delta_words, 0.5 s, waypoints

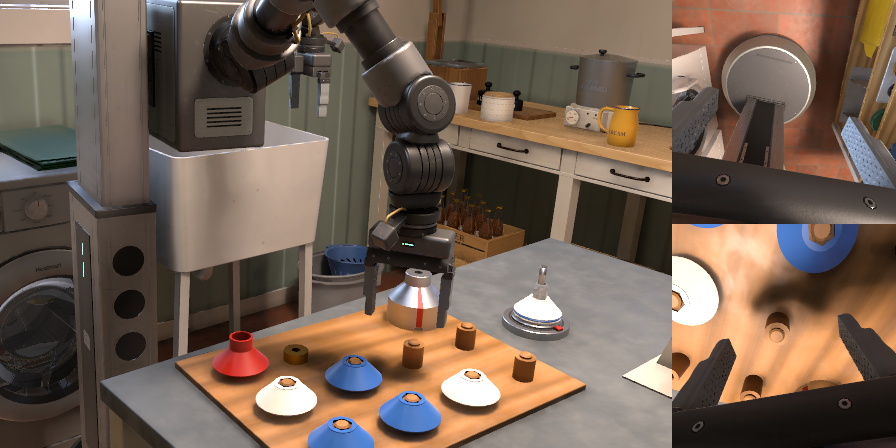R 122 437 984, 0 100 -1, -95 0 31, 91. L -47 273 1687, 0 100 0, 53 0 -85, 110. Base. Camera 536, 2 30 95, 100 -6 0

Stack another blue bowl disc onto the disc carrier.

R left 70 down 26 near 54 tipaway 0 L right 0 B500500500
